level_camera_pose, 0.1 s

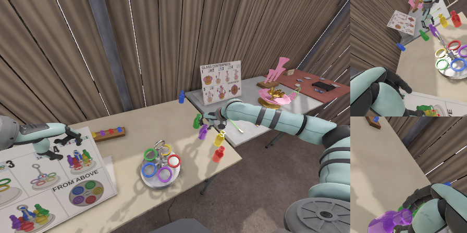R 188 471 435, 0 100 1, -67 -1 74, 30, tips 13 18 104, 20 62 105, 5 60 105. L -279 298 173, 0 100 0, -47 0 -88, 22, tips 13 -15 104, 13 -63 105, 6 -36 63. Base. Head -18 35. Camera 571, 3 68 73, 100 -5 0
R547618359500600501433499574030t500500500i500500500m500500500 L430575293500600500453500412022t500500500i500500500m500500500 B500500500 E500500

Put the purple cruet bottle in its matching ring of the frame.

R547618359500600501433499574023t500504500i500496500m500496500
